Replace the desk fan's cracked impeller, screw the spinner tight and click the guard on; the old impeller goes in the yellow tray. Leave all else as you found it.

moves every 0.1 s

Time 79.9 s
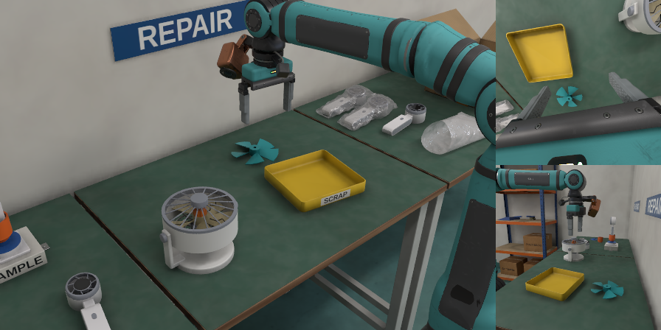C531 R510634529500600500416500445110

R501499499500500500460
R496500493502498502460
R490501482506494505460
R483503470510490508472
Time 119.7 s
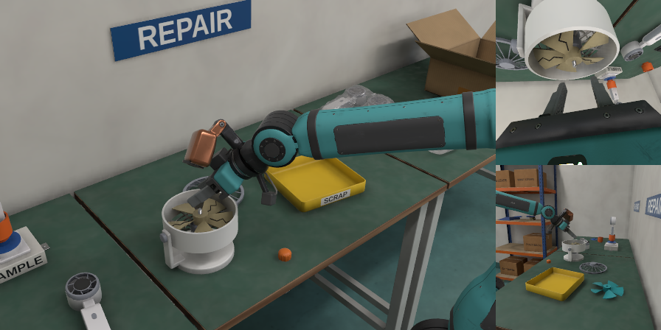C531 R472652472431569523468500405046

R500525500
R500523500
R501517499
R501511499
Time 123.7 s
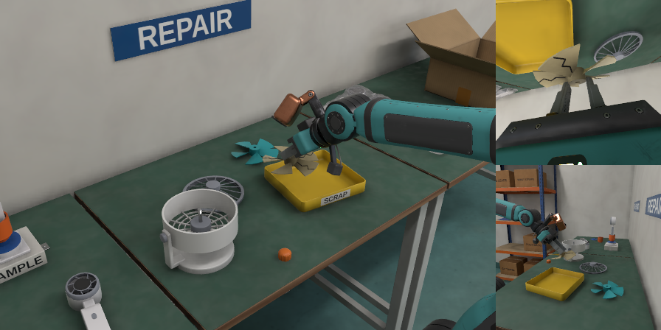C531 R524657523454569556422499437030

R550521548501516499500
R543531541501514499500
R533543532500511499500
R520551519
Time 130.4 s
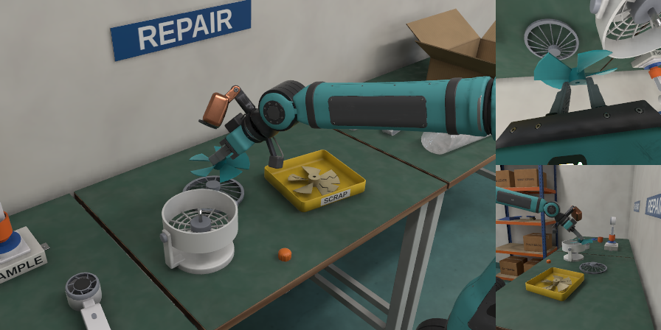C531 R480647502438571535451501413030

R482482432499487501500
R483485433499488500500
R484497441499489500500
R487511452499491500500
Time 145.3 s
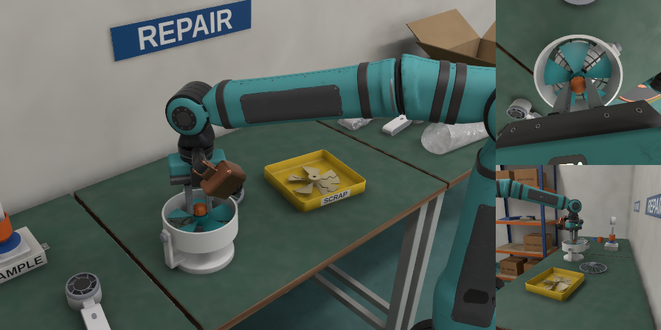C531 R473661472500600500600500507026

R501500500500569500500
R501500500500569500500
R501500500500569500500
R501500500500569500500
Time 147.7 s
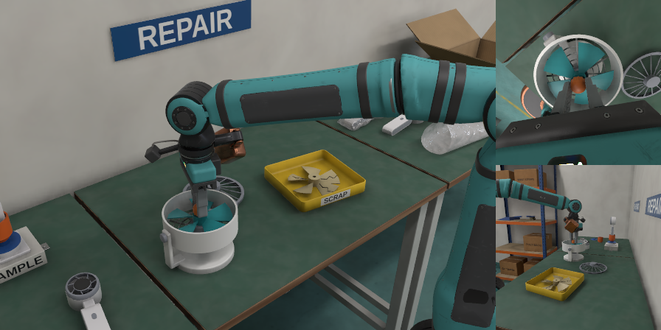C531 R473661472500600499467501594026

hold
R501500500501477500511
R501499500501454500500
R501499500500436500500
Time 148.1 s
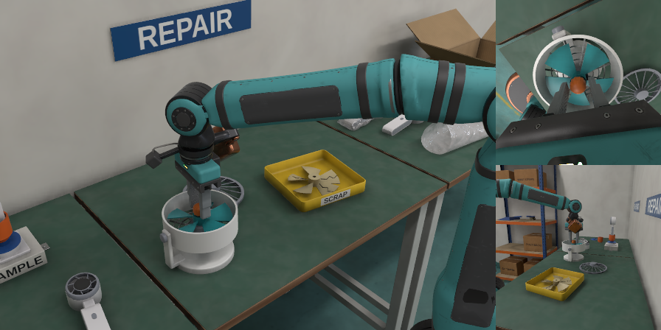C531 R473662472500600500439500579037

R501498499500432500500
R501498499500432501500
R501498499500432501500
R502498500500431501500
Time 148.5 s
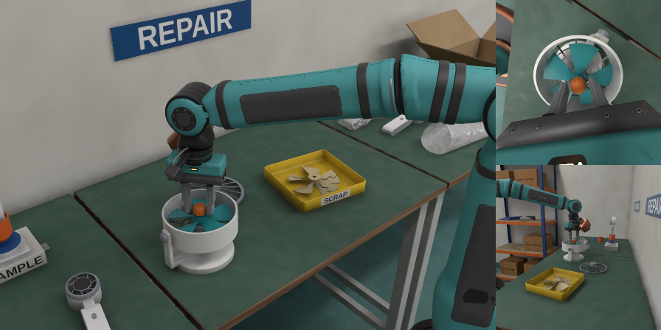C531 R473661472500600500400500509037

R502499500500431500500
R501499500500431500500
R501499500500432500500
R501498500500432500500
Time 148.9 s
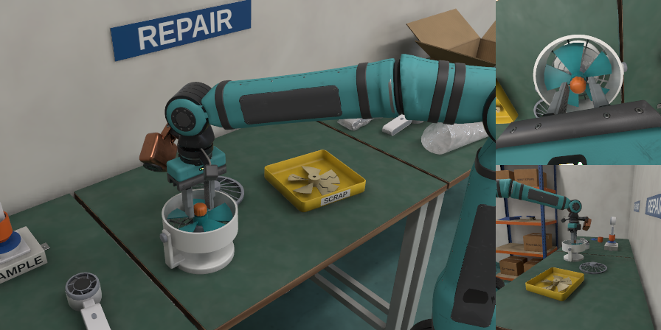C531 R473662472500600500426500433037

R502498500500431500500
R502498500499431500500
R501499500499431500500
R501499500499432500500
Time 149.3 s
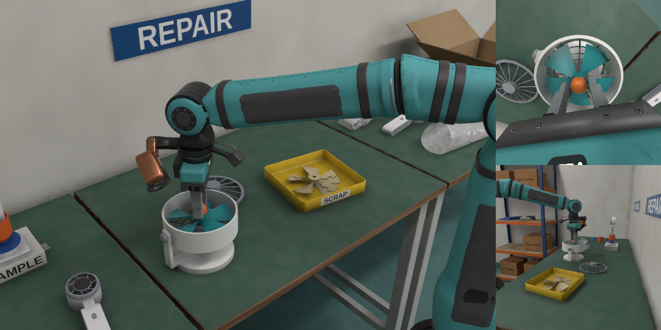C531 R473661472500600500500500400037

R501499500500432500500
R501498499500431500500
R501498499500431500500
R501498500499431500500
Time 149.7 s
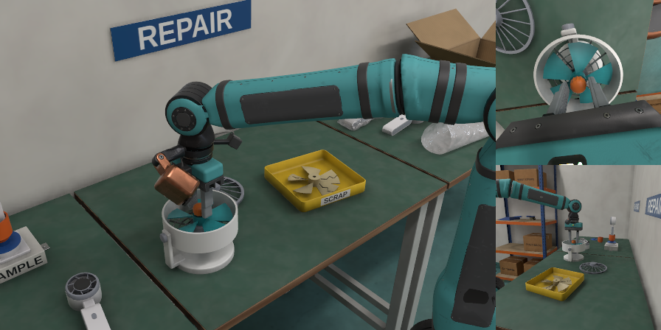C531 R473661472500600500574500433037

R501499500499432500500
R501499500500432500500
R501499500500431500500
R502498500500431500500
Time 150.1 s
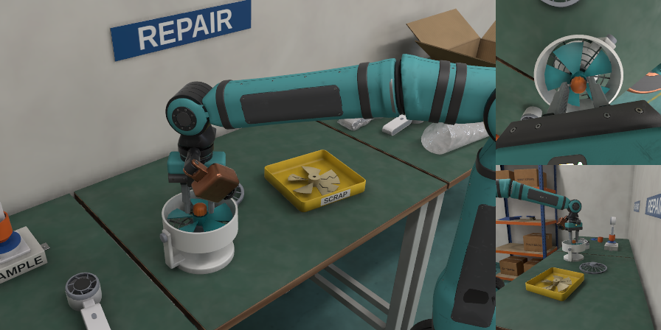C531 R473661472500600500600500509037

R502498500500435500500
R501499499500455500500
R501499499500477500500
hold
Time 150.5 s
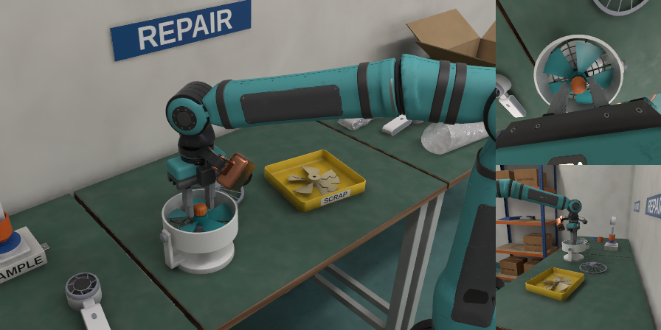C531 R473661472500600500583500556037

hold
hold
R501499500500523500463
R501499500500546500500
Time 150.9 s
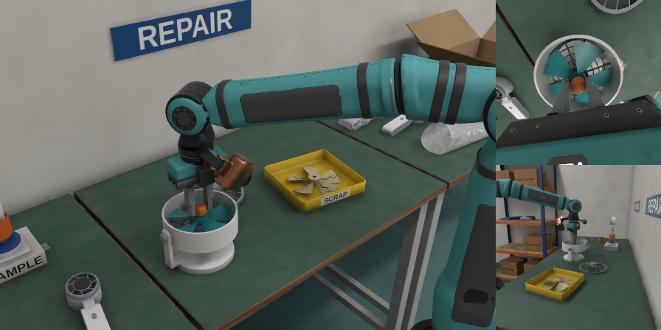C531 R473661472500600500589500545027

R501499500500564500500
R501499500500568500500
R501499500500569500500
R501499500500569500500
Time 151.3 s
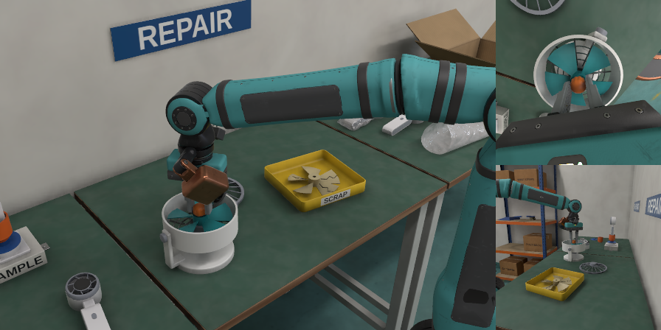C531 R473661472500600500594500466027

R501499500500569500500
R501499500500568500500
R501499500500568500500
R501499500500568500500
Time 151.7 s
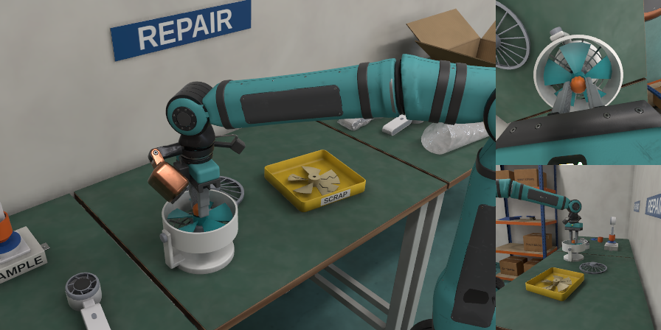C531 R473661472500600500539500408027

R501499500500569500500
R501499500500569500500
R501499500500569500500
R501499500500569500500
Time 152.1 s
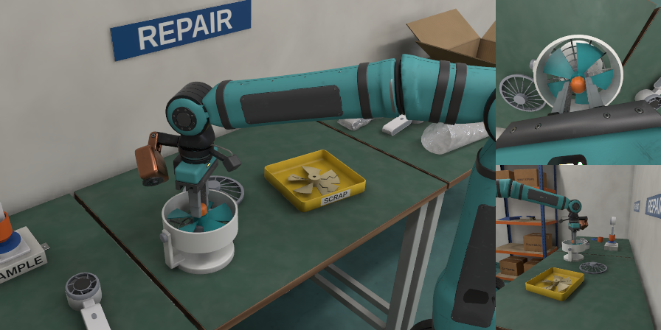C531 R473661472500600500468500405027

R501499500500569500500
R501499500500569500500
R501499500500568500500
R501499500500568501500
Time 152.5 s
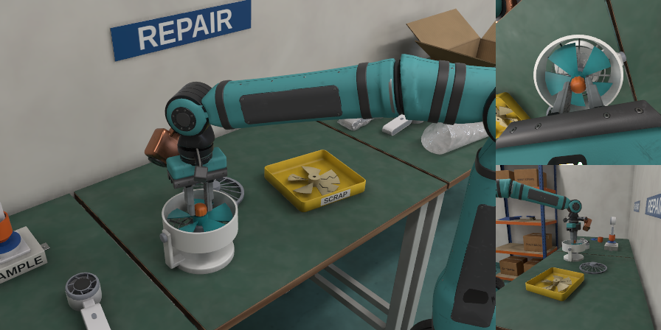C531 R473661472500600500408500460027

R501499500500568501500
R501499500500569501500
R501499500500569501500
R501499500500569501500
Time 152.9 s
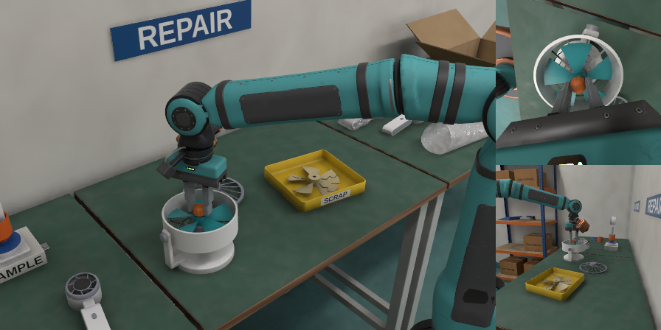C531 R473661472500600500413500550027

R501499500500569500500
R501499500500565500500
R501499500501546500500
hold
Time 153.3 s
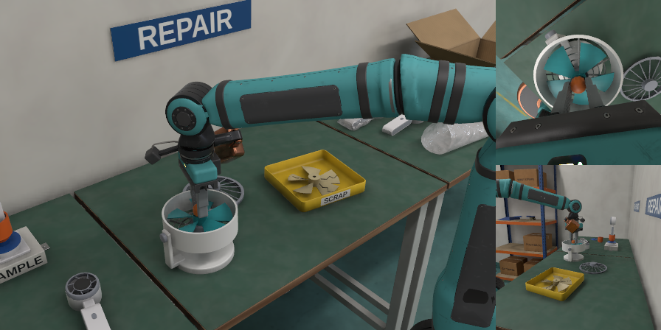C531 R473662472500600499465501594027

hold
hold
hold
R501499500501477500511
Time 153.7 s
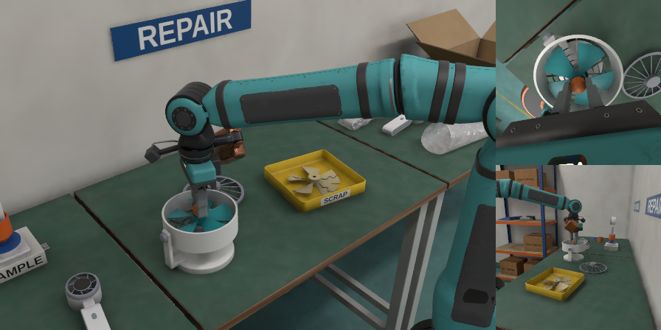C531 R473662472500600499467501594027

R501499500501454500500
R501499500500436500500
R502499500500432500500
R502499500500432501500
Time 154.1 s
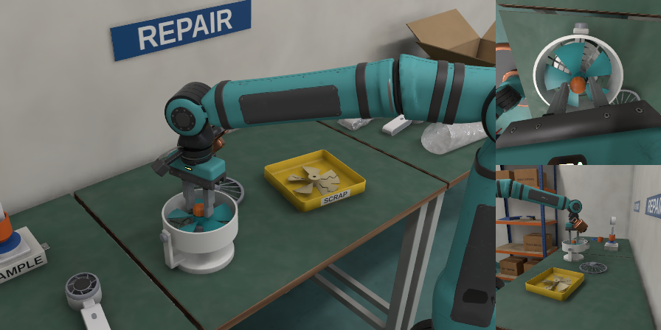C531 R473662472501600500412501548038

R502499500500432501500
R501498499500431501500
R501498500500431500500
R501498500500431500500
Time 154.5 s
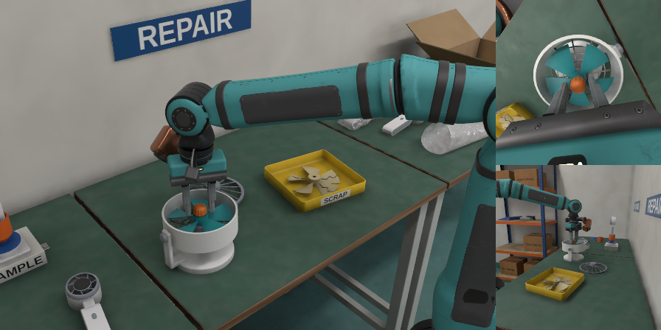C531 R473662472500600500405500468038

R501499500500432500500
R501499499500431501500
R501499499500431501500
R502498500500431500500
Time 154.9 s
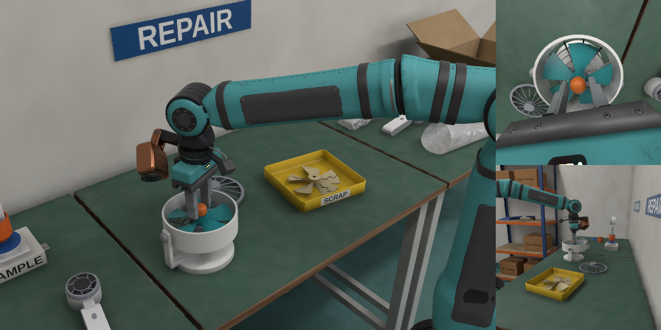C531 R473662472500600500460500408038

R502499500500432500500
R501499500499432500500
R501499500499432500500
R501498500500431500500
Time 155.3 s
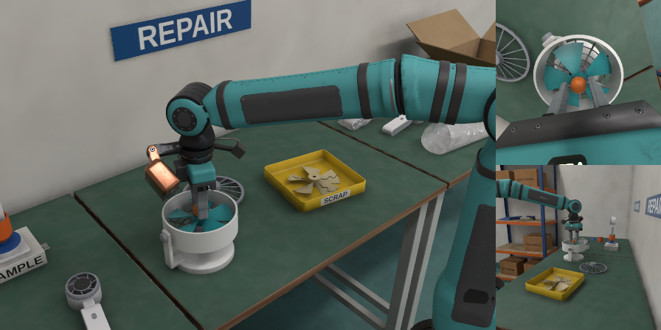C531 R473662472500600500530500405038

R501498500500431500500
R501498500500431500500
R501499500500432500500
R501499500500432500500
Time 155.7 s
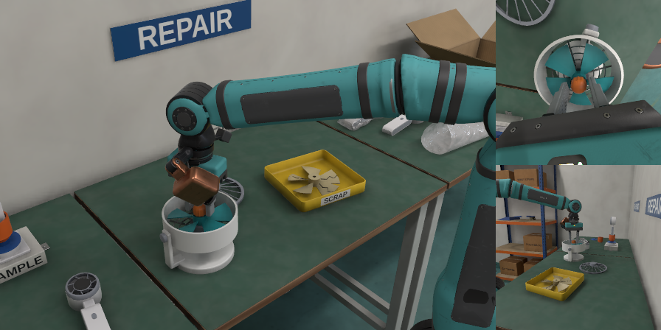C531 R473662472499600500595500468038

R502499499500431500500
R502499499500431499500
R501499500500435500500
R501499500500455500500
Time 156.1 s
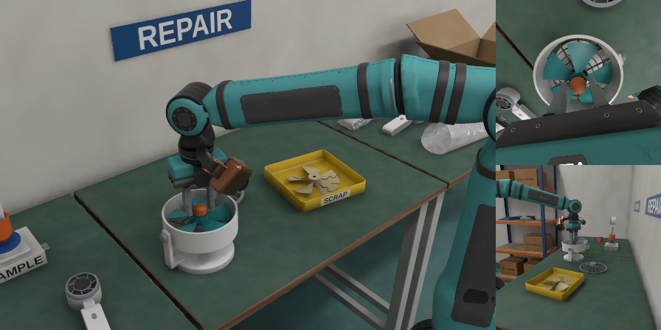C531 R473662472500600500589500546038

R501498500500477500500
hold
hold
hold
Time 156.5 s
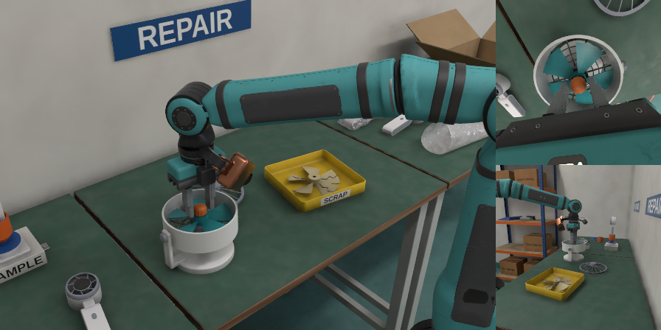C531 R473661472500600500583500556038

R501499500501523500462
R501499500501546500500
R501499500500564500500
R501499500500568500500
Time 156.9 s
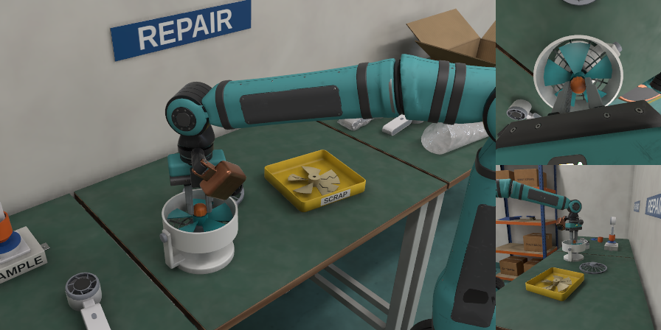C531 R473662472500600500600500507026

R501499500500569500500
R501499500500569500500
R501499500500569500500
R501499500500568501500
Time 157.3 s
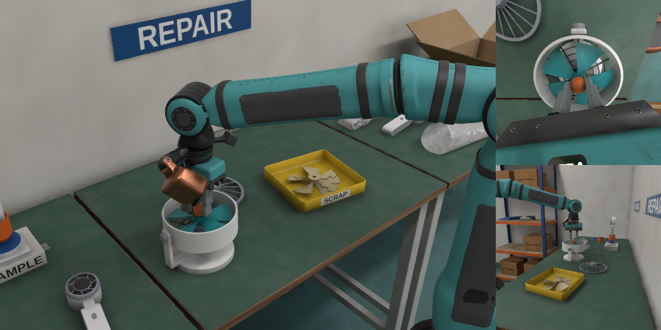C531 R473662472500600500572500431026

R501499500500568501500
R501499500500569500500
R501499500500569500500
R501499500500569500500
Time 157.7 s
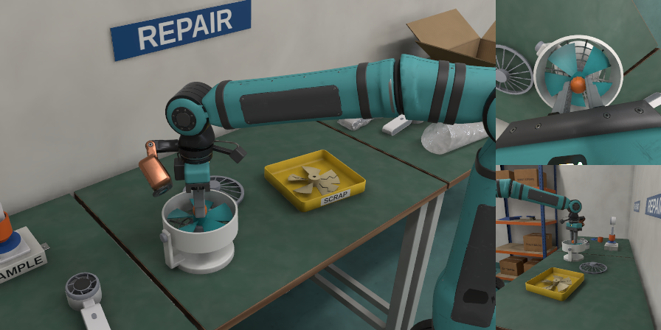C531 R473662472500600500498500400026

R501499500501569500500
R501500500501569500500
R501500500501568500500
R501500500501568500500
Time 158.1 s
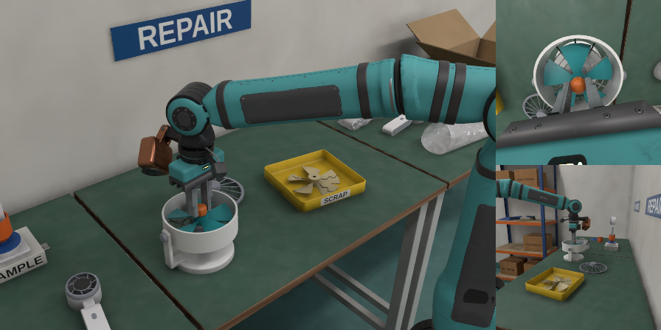C531 R473662472500600499425499434026

R501500500501568500500
R501500500501569500500
R501500500501569500500
R501500500500569500500
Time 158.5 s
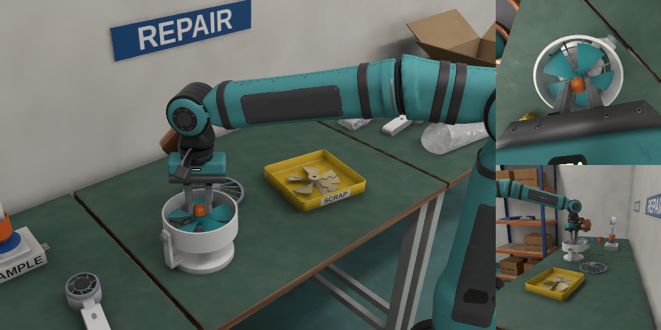C531 R473662472500600500401500511026

R501500500500569500500
R501500500500569500500
R501500500500569499500
R501500500500565499500
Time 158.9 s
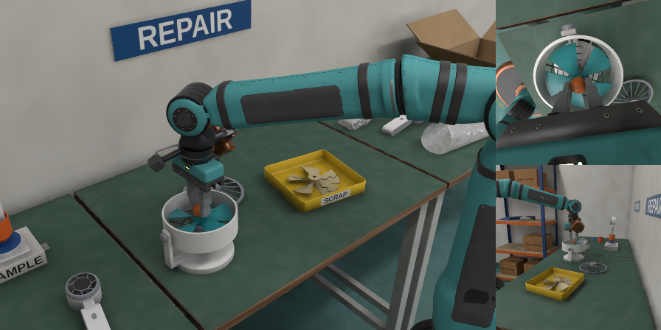C531 R473662472499600500441500581026

R501500500500545499500
R502500500500523500500
hold
hold
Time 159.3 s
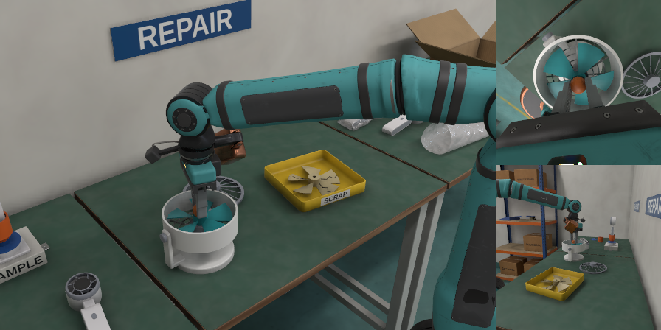C531 R473662472499600500468500595026

hold
R502500500500477499512
R502500500500454499500
R501500500500435500500
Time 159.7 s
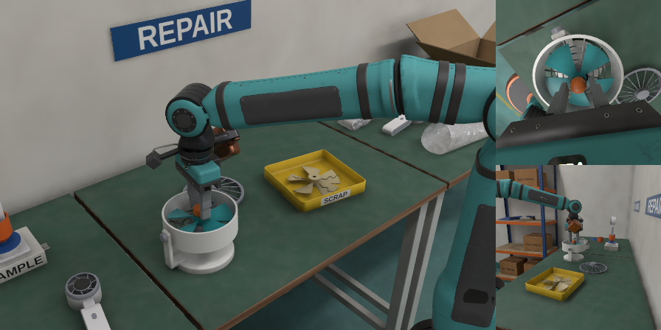C531 R473662472500600500440500580038

R501498499500431500500
R501498499500431500500
R502498499500431500500
R501499500500431500500
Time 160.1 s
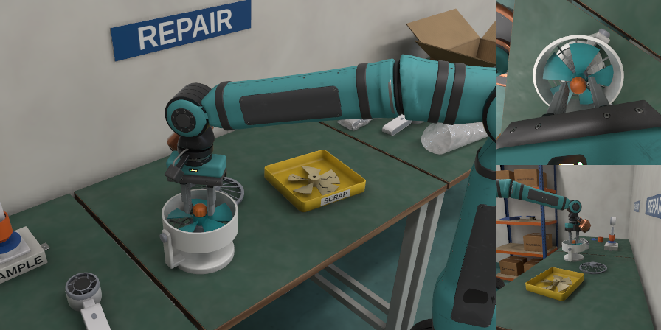C531 R473662472500600500400500509038

R501499500500431500500
R501499500500432500500
R502498500499432500500
R502498500499432500500
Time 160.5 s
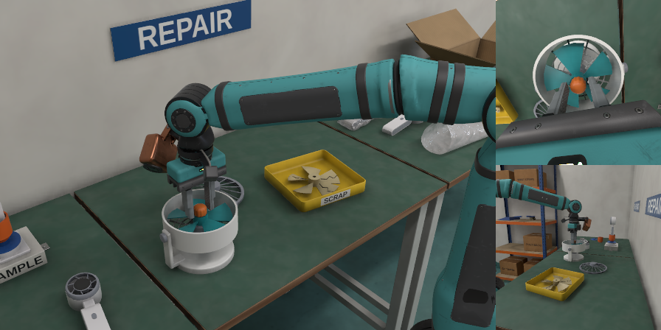C531 R473662472501600500426501433038

R501498500499431501500
R501499500500431501500
R501499500500431501500
R502499500500432500500
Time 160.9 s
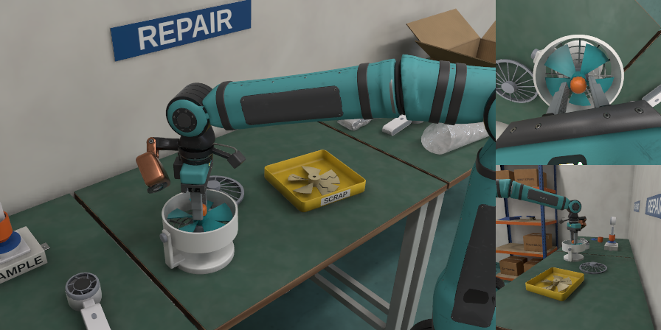C531 R473662472500600500500500400038

R501499500500432500500
R501499500500432500500
R501498500500431500500
R502498499500431499500
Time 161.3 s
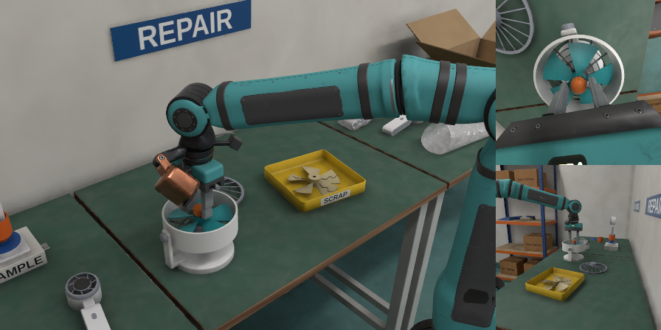C531 R473662472499600500566501425038

R502498499500431499500
R501499499500431499500
R501499500500431500500
R501499500500432500500
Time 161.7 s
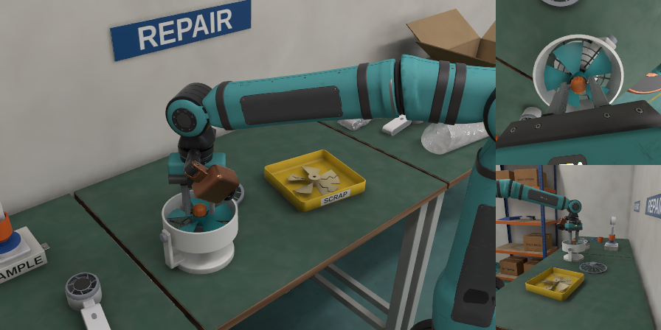C531 R473662472500600500600500509038

R501498500500436500500
R501498500500455500500
R501499500500476500500
hold
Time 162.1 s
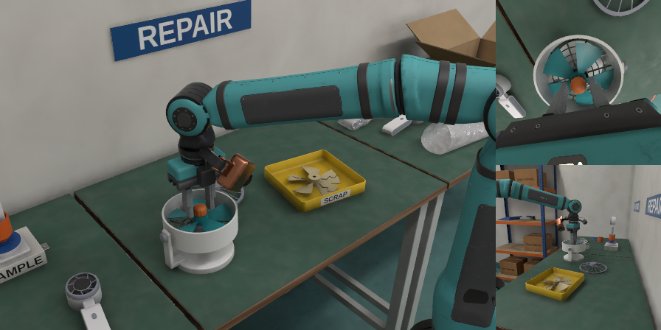C531 R473662472500600500583500556038

hold
hold
R501499500500523500462
R501499500500546500500
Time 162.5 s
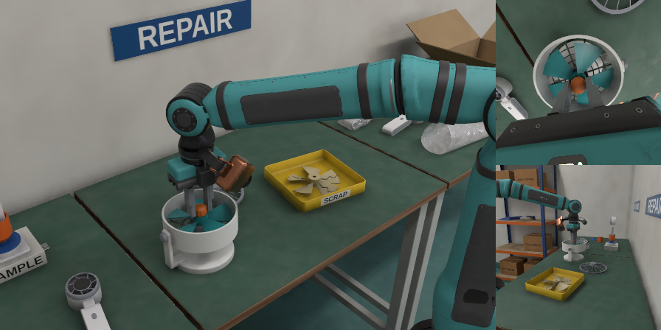C531 R473662472500600500589500546027

R501499500500564500500
R501499500500568500500
R501500500500568500500
R501500500500568500500
